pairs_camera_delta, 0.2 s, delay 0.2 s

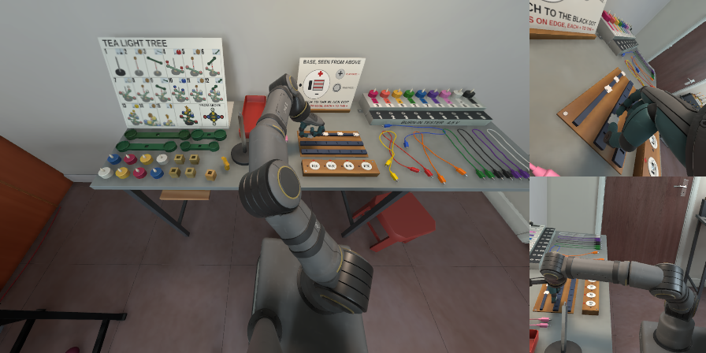R 166 -141 639, 5 58 81, 100 -5 -3, 9, tips 14 24 91, 15 53 92, 6 37 54. Base. Camera 478, 0 -56 -83

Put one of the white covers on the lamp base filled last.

position x=+0 y=+80 z=-57 rotation rx=+3.6 ry=+1.3 rz=+1.7 grip=-9 thumb thumb_x=+1 thumb_y=+4 thumb_z=-2 index index_x=+1 index_y=-5 index_z=-2 middle middle_x=+0 middle_y=+0 middle_z=+0 | base forward=+0 left=+0 turn_left=+0.0
